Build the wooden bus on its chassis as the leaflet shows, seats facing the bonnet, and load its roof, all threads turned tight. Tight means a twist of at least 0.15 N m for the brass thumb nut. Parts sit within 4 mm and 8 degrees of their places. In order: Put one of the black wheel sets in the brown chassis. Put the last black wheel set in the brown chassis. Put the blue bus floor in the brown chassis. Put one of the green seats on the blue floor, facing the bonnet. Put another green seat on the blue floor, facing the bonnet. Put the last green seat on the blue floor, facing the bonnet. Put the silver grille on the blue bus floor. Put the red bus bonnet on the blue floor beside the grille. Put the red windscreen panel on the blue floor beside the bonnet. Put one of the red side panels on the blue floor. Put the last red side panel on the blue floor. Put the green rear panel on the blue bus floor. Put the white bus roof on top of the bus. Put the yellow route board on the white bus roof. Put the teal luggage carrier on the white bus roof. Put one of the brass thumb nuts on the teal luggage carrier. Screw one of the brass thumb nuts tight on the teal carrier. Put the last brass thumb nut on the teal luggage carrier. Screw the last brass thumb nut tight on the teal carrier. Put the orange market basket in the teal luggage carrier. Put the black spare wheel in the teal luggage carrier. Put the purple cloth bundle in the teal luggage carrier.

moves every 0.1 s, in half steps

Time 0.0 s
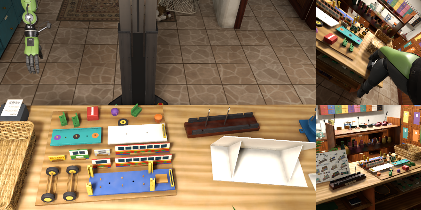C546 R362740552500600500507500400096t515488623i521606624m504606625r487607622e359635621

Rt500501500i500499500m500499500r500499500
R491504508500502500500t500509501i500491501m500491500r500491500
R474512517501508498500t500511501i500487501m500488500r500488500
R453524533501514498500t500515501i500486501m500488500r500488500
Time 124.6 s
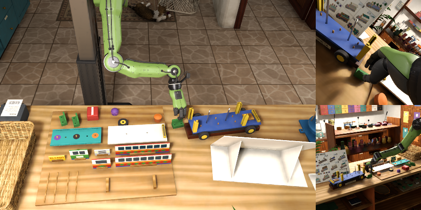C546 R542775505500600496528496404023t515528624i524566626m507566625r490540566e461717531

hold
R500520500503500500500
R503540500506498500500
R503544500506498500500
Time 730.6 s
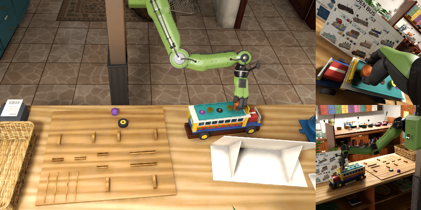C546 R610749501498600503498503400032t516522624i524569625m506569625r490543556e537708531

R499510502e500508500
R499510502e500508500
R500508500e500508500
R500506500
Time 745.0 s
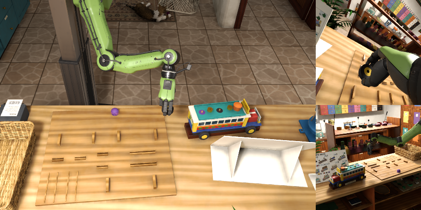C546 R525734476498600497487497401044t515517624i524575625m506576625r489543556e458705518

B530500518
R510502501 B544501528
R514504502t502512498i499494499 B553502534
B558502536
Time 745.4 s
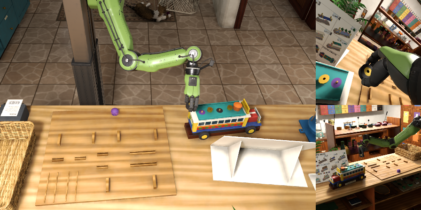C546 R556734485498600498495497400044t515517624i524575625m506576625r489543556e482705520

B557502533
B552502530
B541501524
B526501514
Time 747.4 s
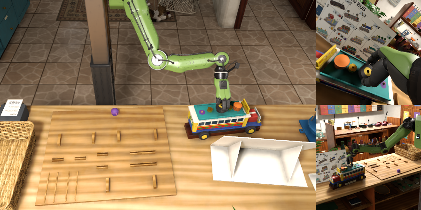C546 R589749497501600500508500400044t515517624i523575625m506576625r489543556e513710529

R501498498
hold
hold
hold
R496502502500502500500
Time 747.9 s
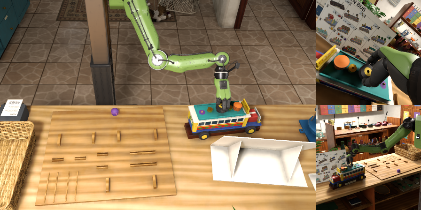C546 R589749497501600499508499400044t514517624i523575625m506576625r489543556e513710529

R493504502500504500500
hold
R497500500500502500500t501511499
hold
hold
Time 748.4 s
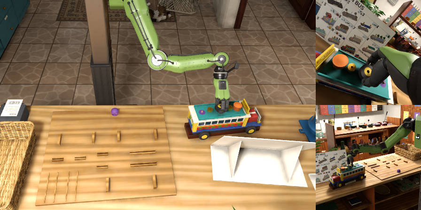C546 R588749497501600500506499400044t514517624i523575625m506576625r489543556e512710529

hold
R500500500
R500502500
R502504501
R502506501e502508501
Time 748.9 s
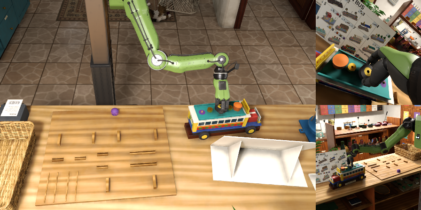C546 R588750497501600500506500400044t514517624i523575625m506576625r489543556e512710529

R500508500e500512500
R500508500t502512498e500510500
R500508500e500508500
R499508502e500508500
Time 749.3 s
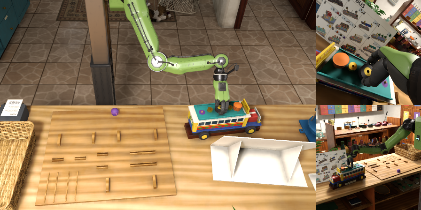C546 R588752497501600500506500400044t515517624i523575625m506576625r489543556e512712529

R499508502e500508500
R500506500e500508500
R500506500
hold
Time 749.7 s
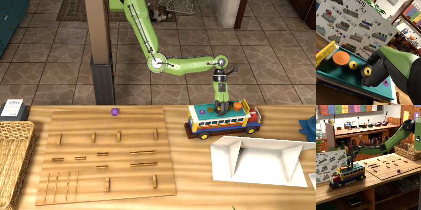C546 R588753497501600500506499400044t515517624i523575625m506576625r489543556e512714529

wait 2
Rt500508499i500496499m500496499
Rt500502500i500499500m500499500
Rt500499500i500501500m500501500
Rt500498500i500502500m500503500
Rt500497500i500504500m500504500
R502502501t500495500i500506500m500505500r500500501
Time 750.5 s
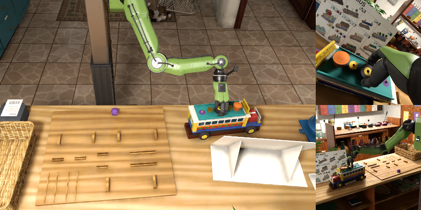C546 R588753497501600500506500400049t515515624i524578625m506579626r489543556e512714529

Rt500494500i500506500m500506500r500499505
R500500500t500496500m500504500
Ri500504500m500504500r500499505
Rt500497500i500504500r501499505
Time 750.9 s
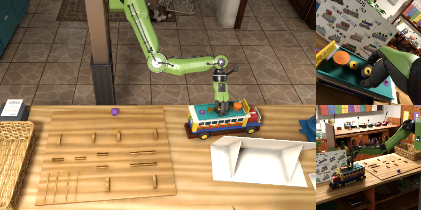C546 R588753497501600500506500400055t515512624i524582625m506582625r489542561e512714529

Rt500496500r501499505
Ri500505500m500504500
Rt500495500r500499502
Ri500506500
Rt499494500m500504500
Ri501507500
R500500500t499493500
R500492500i501508500m500504501
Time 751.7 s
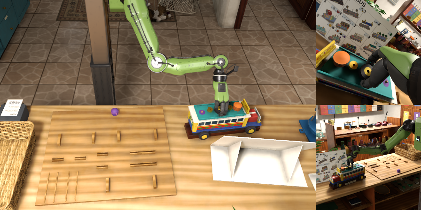C546 R588753497501600499506499400056t515512624i523582625m506584625r490540566e512714529

R500478500499500502500t499499500i500502500m500501501
R496456502496502502500t500506500i500497500m500497500r500500499
R485446508494502500500t501513499i499491500m500493499r500500497
R460452521489502501500t501514499i499492500m500493499
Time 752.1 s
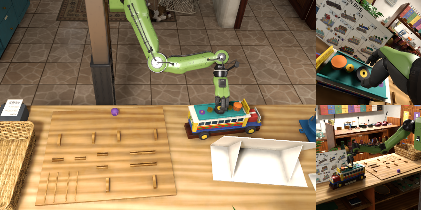C546 R587745497500600497505497400052t515515624i524581626m506583625r490540565e512712527

R433468531486502501500t500498500i500500499m500498500r500500501
R413488535483500498500i500503500
R403504535483498495500
R400512535484494494500
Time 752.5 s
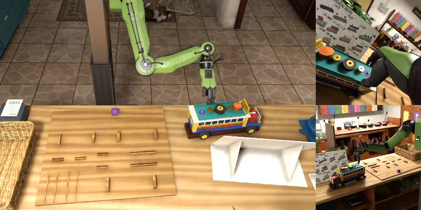C546 R570742503503599485505485401051t515514624i523581625m506580625r490540566e496713520

R402514533486492495500
R402518533490492496500t500499500
R403524535495494496500
R407536533501500498500
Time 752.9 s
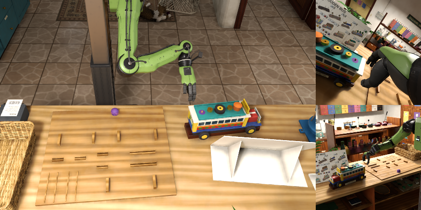C546 R549745509508597478510477403053t515513624i523581626m506580625r490540566e476706512

R411544531506504502500
R413546533510510504500
R413546533511514502500
R410544533511516502500
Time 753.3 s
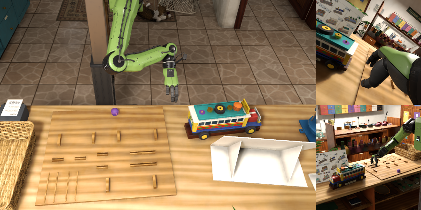C546 R531754516506598483504483402053t515513624i523581626m506580625r490540566e463702511

R407540530511518502500
R405534526510522501500
R404528522507524501500
R402522518504526501500
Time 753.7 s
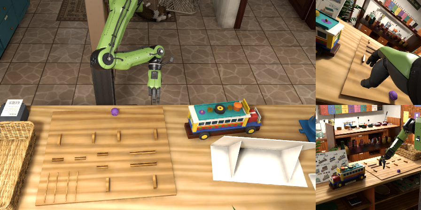C546 R513761521504599489491489401053t515513624i523581626m506580625r490540566e451699513

R406518513503526500500
R424514511502522501500
R449508506502516501500
R476504503
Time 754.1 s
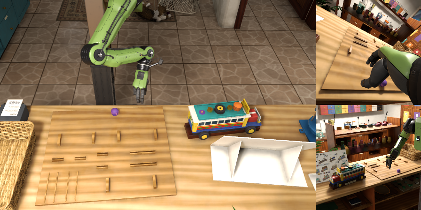C546 R494764523502599490474491404053t515513624i523581626m506580625r490540566e442694514

hold
hold
hold
B498500497
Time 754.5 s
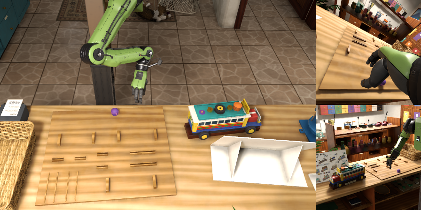C546 R493764523502600490473491404053t515513624i523581626m506580625r490540566e441694514

B490500486
B479501469
R490498499 B469501458
R487498499498500499500 B465501458
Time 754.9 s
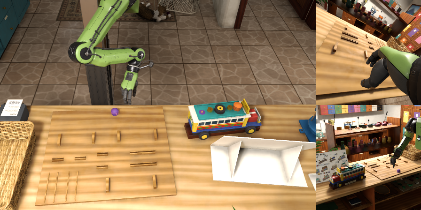C546 R476764520500600490464491407053t515513624i523581626m506580625r490540566e423694516

B468500462
B478500474
hold
R513500501
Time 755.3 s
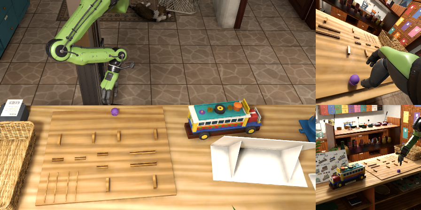C546 R456764518501599490456491410053t515513624i523581626m506580625r490540566e405694519

hold
hold
hold
hold
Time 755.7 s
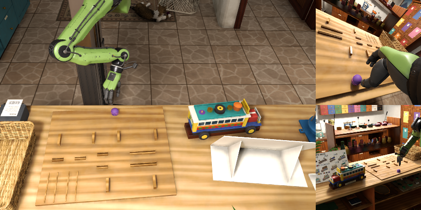C546 R459764518500599490457491410053t515513624i523581626m506580625r490540566e406694519

R500500500500500500500
hold
hold
R499500502
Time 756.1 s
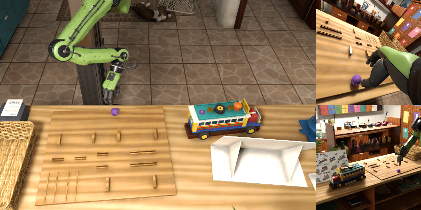C546 R458764518500599490457491410053t515513624i523581626m506580625r490540566e406694519

R497500500
R501514498501502498500
R504534495503506500500
R504556495506508500500
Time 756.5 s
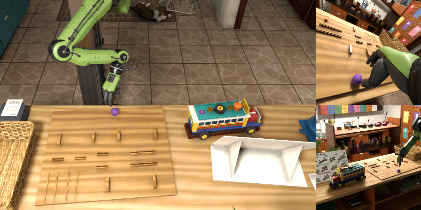C546 R458768518500600491455492411053t515513624i523581626m506580625r490540566e406696521

R501570496508506499500
R500568497510504498500
R500558500508504499500
R500542500506502500500
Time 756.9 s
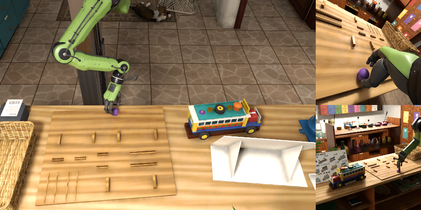C546 R459781517500600498451498413053t515513624i523581626m506580625r490540566e405704528

R500530500506502500500
R500516500
R499506502
hold
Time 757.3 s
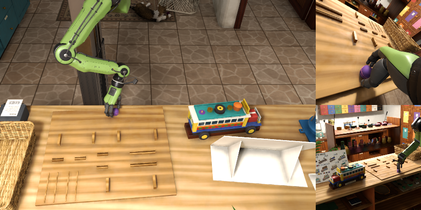C546 R459786517500600500450500413053t515513624i523581626m506580625r490540566e405706530

R500500500t500502500i500498500m500499500
Rt500505500i500495500m500495500
hold
Rt500505500i500495500m500495500
